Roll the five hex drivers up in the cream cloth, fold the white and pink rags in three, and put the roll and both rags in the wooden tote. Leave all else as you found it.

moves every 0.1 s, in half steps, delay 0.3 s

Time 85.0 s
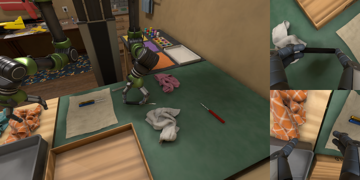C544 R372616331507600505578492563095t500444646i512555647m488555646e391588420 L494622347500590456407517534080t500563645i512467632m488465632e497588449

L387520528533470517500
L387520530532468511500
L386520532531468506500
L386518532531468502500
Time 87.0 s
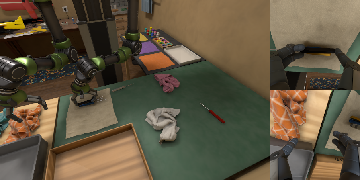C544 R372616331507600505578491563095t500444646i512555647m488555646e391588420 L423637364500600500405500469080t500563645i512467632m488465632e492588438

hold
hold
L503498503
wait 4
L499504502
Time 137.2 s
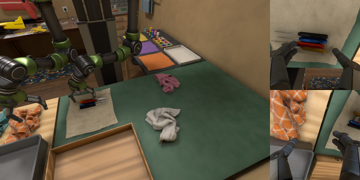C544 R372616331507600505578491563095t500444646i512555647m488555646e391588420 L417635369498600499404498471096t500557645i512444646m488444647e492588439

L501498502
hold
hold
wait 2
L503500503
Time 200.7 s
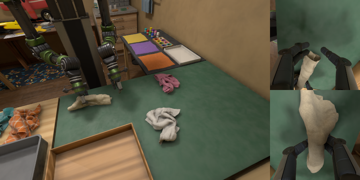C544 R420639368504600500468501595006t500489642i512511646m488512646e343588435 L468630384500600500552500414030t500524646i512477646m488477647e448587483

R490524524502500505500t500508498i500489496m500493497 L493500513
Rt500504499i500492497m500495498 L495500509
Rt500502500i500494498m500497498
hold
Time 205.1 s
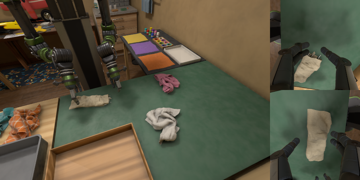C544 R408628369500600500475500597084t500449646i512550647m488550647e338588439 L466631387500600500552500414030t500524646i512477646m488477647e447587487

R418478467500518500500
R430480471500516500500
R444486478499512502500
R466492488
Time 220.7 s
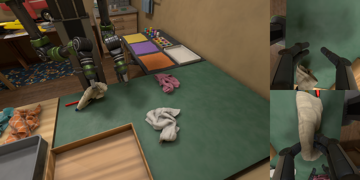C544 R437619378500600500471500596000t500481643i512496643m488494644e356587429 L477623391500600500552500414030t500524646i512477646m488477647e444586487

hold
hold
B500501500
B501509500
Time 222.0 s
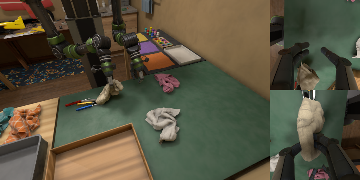C544 R461619383499600500471500596000t500481643i512496643m488494644e379587433 L501623397499600500552501414030t500524646i512477646m488477647e465587492

hold
hold
hold
hold
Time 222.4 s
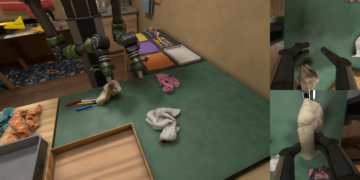C544 R458619382500600501471500596000t500481643i512496643m488494644e379587433 L498622396501600500551500414030t500524646i512477646m488477647e466587492

hold
hold
hold
hold
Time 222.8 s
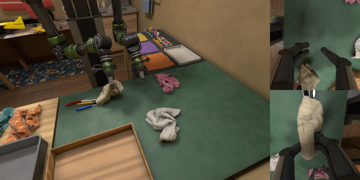C544 R461619383500600500471500596000t500481643i512496643m488494644e379587433 L501623397500600500552500414030t500524646i512477646m488477647e466587492

hold
hold
hold
B500503500
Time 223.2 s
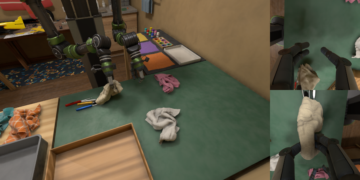C544 R460619383500600500471500596000t500481643i512496643m488494644e379587433 L500622397500600500552500414030t500524646i512477646m488477647e466587492

B500513500
B500528500
B500541500
B500547500
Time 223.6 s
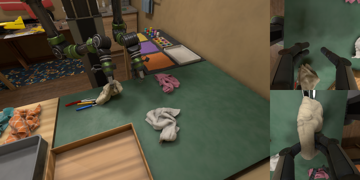C544 R460619383500600500471500596000t500481643i512496643m488494644e379587433 L500622397500600500552500414030t500524646i512477646m488477647e466587492

B500544500
B500533500
B500517500
hold
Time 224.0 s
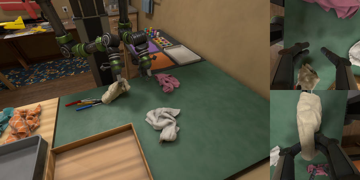C544 R474619388500600500471500596000t500481643i512496643m488494644e394587438 L514622401500600500552500414030t500524646i512477646m488477647e480587497

hold
hold
hold
hold
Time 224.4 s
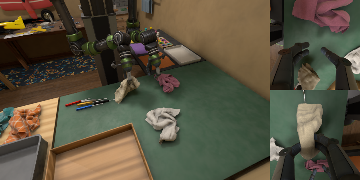C544 R484619391499600500471500596000t500481643i512496643m488494644e402587442 L524623405500600500552500414030t500524646i512477646m488477647e490587500

hold
hold
hold
hold
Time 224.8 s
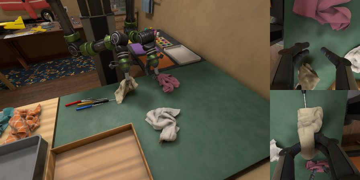C544 R483619391500600500471500596000t500481643i512496643m488494644e402587441 L523622404500600500552500414030t500524646i512477646m488477647e489587499

hold
hold
hold
hold
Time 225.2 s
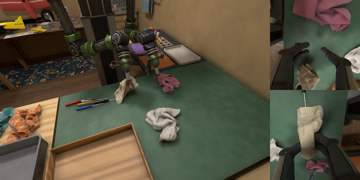C544 R483619391500600500471500596000t500481643i512496643m488494644e402587441 L523622404500600500552500414030t500524646i512477646m488477647e489587500

hold
hold
hold
hold
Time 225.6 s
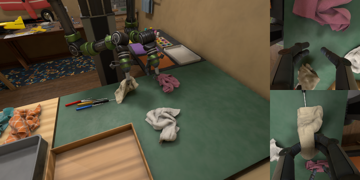C544 R483619391500600500471500596000t500481643i512496643m488494644e402587441 L523622404500600500552500414030t500524646i512477646m488477647e489587500

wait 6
R511500506 L511496506500494500500
R524502510 L527494514500488500500
R540504518 L547490523500478500500
R553506523 L564486529500472500500
R564508529 L575484535500466500500
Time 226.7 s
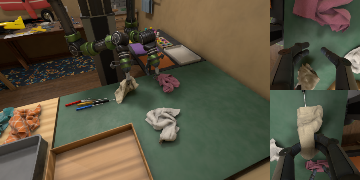C544 R484619391500600500471500596000t500481643i512496643m488494644e402587441 L524622405500600500553500415030t500524646i512477646m488477647e489587499

R569508528 L579484536500464500500
R569508528 L579484536500464500500
R567508528 L577484535501464498500
R559516520 L566484529501470498500
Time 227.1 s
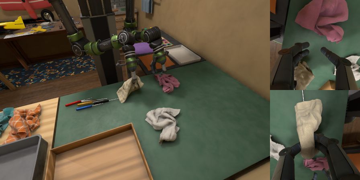C544 R493621395500600500471500596000t500481643i512496643m488494644e408586440 L534620409499600500566500425030t500524646i512477646m488477647e487587498

R547524510 L548488525501476498500
R529538489 L526492517
R512546470
R499552453 L496496505
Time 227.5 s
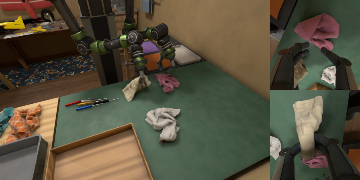C544 R504623398499600500471500596000t500481643i512496643m488494644e417584439 L547618414499600500579501438030t500524646i512477646m488477647e487587494

R493552442 L492498504
R491548442 L490498505
R491542446 L492498506
R494536456 L492498506
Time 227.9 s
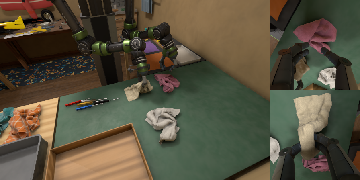C544 R506630393499600500471499596000t500481643i512496643m488494644e420583437 L549617416500600500581500442030t500524646i512477646m488477647e487587493

R496530463 L492498504
R497526467 L490498503
R498524470 L490498503
R498522474 L492498504
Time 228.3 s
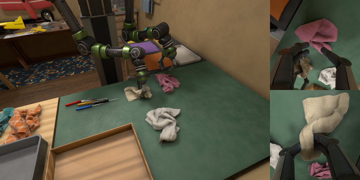C544 R506638385500600501471499596000t500481643i512496643m488494644e421582434 L548617417500600500581500442030t500524646i512477646m488477647e486587494

R496518480 L494500504500498500500
R498510487
R498504495
L497498501
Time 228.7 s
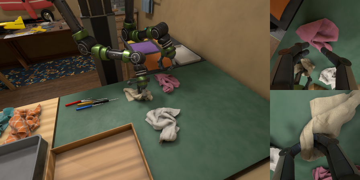C544 R506642380500600501471499596000t500481643i512496643m488494644e422581432 L547617417500600500581500442030t500524646i512477646m488477647e486587495

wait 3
L497498501
hold
L496498501
hold
hold
L497498501
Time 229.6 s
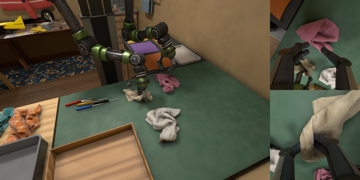C544 R505643378500600500471500596000t500481643i512496643m488494644e422581432 L546617417500600500582500442030t500524646i512477646m488477647e485587495

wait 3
Ri500496498
Rt500502500i500504501m500503500
Rt500491502i500523504m500521503
Rt500482503i500533504m500534504
Rt500480502i500535502m500537502
Rt500487501i500524500
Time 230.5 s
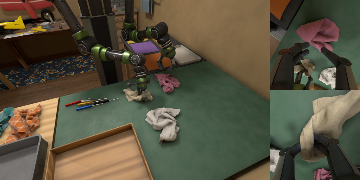C544 R505643378500600500471500596000t500481643i512498644m488496644e422581432 L546617417500600500582500442030t500524646i512477646m488477647e485587495

Ri500515499m500516499
Ri500507500
Rm500504500
hold
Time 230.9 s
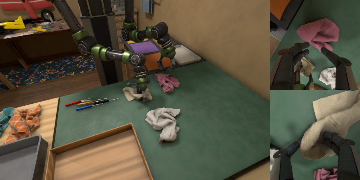C544 R505643378500600500471500596053t500462645i512533647m488532647e422581432 L546617417500600500582500442030t500524646i512477646m488477647e485587495

hold
hold
R497488501
R496476501
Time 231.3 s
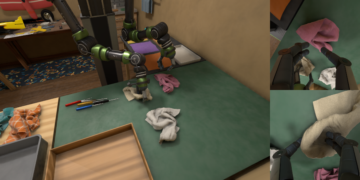C544 R505643378500600500471500596059t500461646i512538647m488538646e422581432 L546617417500600500582500442030t500524646i512477646m488477647e485587495

R496460501
R492450499
R481444500
R461446501
R438454502500502500500
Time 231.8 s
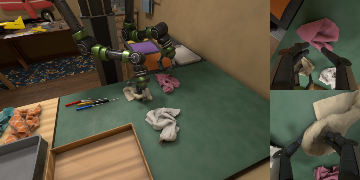C544 R505640378500600500471500596059t500461646i512538647m488538646e422581432 L546617417500600500582500442030t500524646i512477646m488477647e485587495

R418460503
R406464503500502500500
R401464504500502500500
R399464503
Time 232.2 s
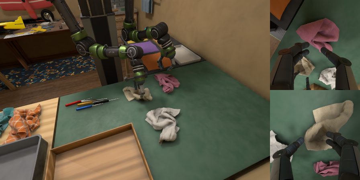C544 R501631378500600500471500596059t500461646i512538647m488538646e418583433 L546617417500600500582500442030t500524646i512477646m488477647e485587495

R399466503499502502500
R399466503499504502500
R401468504
R415472502
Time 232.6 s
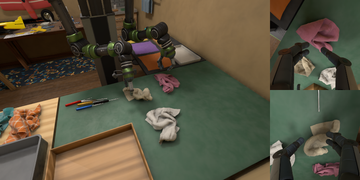C544 R485625378501600500473500596059t500461646i512538647m488538646e406586437 L546617417500600500582500442030t500524646i512477646m488477647e485587495

R434478502
R459486503
hold
hold
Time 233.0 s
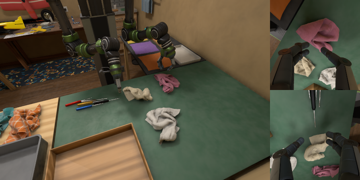C544 R469620379500600500474500597059t500461646i512538647m488538646e396588443 L546617417500600500582500442030t500524646i512477646m488477647e485587495

hold
L499498502
hold
R504500501t500508500i500491500m500492500 L492500499500504500500
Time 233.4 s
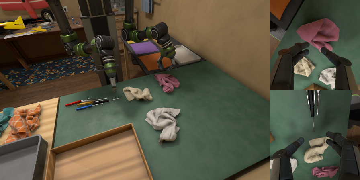C544 R464619379500600500474500597059t500461646i512538647m488538646e393588444 L546617417500600500582500442030t500524646i512477646m488477647e486587495

R510504501500498500500t500512500i500488500m500488500 L482504492500508500500
R522512499500494500500t500512500i500488500m500488500 L468510482500514500500
R534518499500488500500t500512500i500487500m500488500 L452514475498522499500
R543522498501486498500t500503499i500498499m500498499 L441518469498526499500
R547524499501486498500t500507498i500494498m500495499 L433520466500530500500
R547524499501486498500t500501500i500499500m500499500 L432522464500530500500
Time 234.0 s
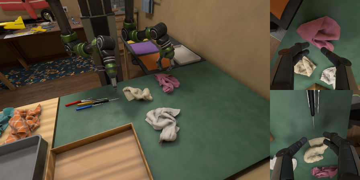C544 R466619379500600500473500596040t500471646i512528647m488528647e394588444 L544618416500600500580500439030t500524646i512477646m488477647e486587496

R547526498500484500500t500506499i500494499m500495499 L430522463500530500500
R545528499500486500500t500510497i500492498m500492498 L432524464499528502500
R540528499498488499500t500499500i500501500m500501500 L438524466499524502500
R536532500t500503500i500498500m500497500 L445528468499516502500
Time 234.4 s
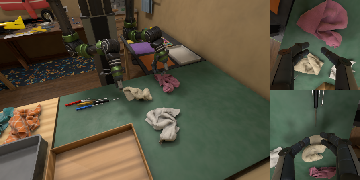C544 R473623378500600500466500594026t500478644i512521646m488522646e398588442 L534621410500600500569500428030t500524646i512477646m488477647e487587499

R529534502t500496503i500502502m500501502 L452532473
R525536502501498498500t500502500i500498500m500498500 L455534476498504499500
R523538502t500497501i500501501m500501501 L459536479
R520536503 L462532480
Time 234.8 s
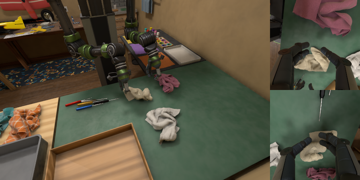C544 R480628378500600500459500591020t500482644i512518645m488519645e401587439 L524626404500600501558501419030t500524646i512477646m488477647e489587499

R516530501 L468526482
R510520501 L479518488
L487510493
hold
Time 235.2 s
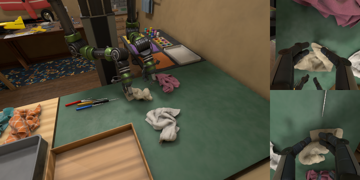C544 R485635378500600500458500591020t500481645i512518646m488519646e404587438 L517631400500600500557500418030t500524646i512477646m488477647e491587499

R499500502
L497498501
hold
Lt500497500i500503500m500502500
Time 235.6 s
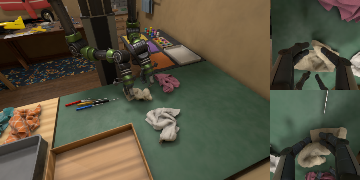C544 R486637378500600500458500591022t500480645i512518647m488519647e404587438 L515634398500600500557500418030t500524646i512477646m488477647e492587498

R499504502 L499506502t500495499m500504499
R499508502 L497516503t500498500m500502500
R499516502 L496530505t500495498i500504499m500505499
R497522501 L494538506t500501500i500501500m500500501
R497526501 L496540505m500499500
R497524501 L496536505
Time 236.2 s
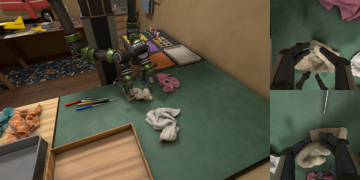C544 R486638378500600500458500591022t500480645i512518647m488519647e404587438 L514635398500600500557500418024t500521645i512479646m488480646e492587498

R499522502 L497530503i500499501m500499500
R499518502 L497522503i500499500
R499514502 L497516501
R499510502 L499510502
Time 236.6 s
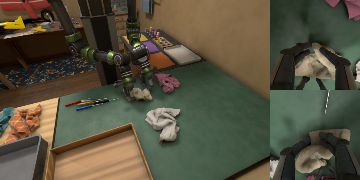C544 R486642378500600500458500591022t500480645i512518647m488519647e404587438 L514641399500600500557500418024t500521645i512480646m488480647e492587499

hold
R497502501
Ri500501500
hold
